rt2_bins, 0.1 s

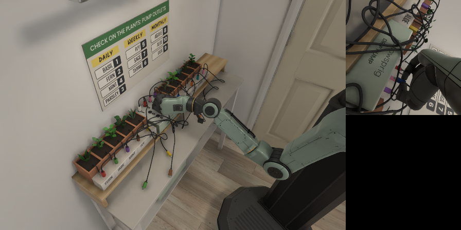R 348 -632 191, -3 -98 -19, 100 -3 4, 0, tips 23 41 129, 25 66 131, 8 54 76, -14 52 68. Base. Camera 733 48 884, -39 -57 -72, -83 56 0

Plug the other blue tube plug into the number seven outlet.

0 127 126 127 131 130 128 255 128 128 128 128 128 128 128 128 128 128 128 128 128 128 128
